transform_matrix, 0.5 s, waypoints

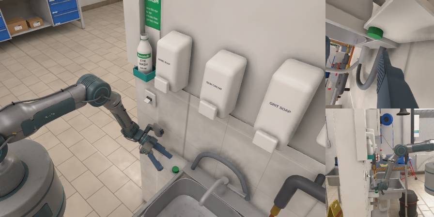R 224 653 926, 84 30 -45, -34 94 0, 80. Camera 748 12 1950, -51 57 -64, 73 68 2
matrix: -0.421 -0.338 0.842 0.224 -0.148 0.941 0.304 0.653 -0.895 0.004 -0.446 0.926; gripper: 0.080

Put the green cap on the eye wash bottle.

matrix: -0.428 -0.334 0.840 0.226 -0.145 0.942 0.301 0.654 -0.892 0.007 -0.452 0.922
